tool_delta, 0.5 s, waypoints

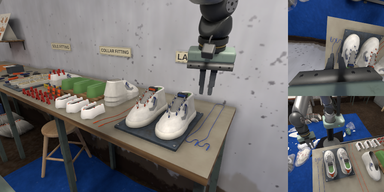R 179 164 474, 7 98 21, -94 -1 34, 12. Base. Camera 374, 0 36 93, 100 0 0

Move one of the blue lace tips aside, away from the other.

R480503512500498498500 B500500500
